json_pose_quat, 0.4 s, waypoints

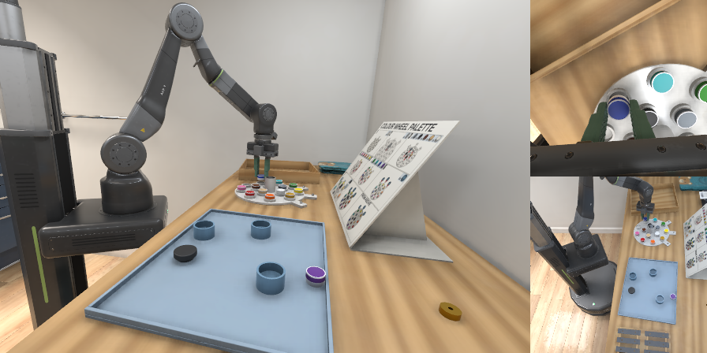R 515 14 49, 0 0 -100, 74 -68 0, 29. Camera 227 -847 249, 32 92 -22, 95 -32 5
{"arm": {"position": [0.515, 0.014, 0.049], "rotation": [0.001, 0.916, 0.402, 0.000], "gripper": 0.029}}

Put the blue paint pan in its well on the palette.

{"arm": {"position": [0.515, 0.013, 0.032], "rotation": [0.001, 0.916, 0.402, 0.001], "gripper": 0.000}}
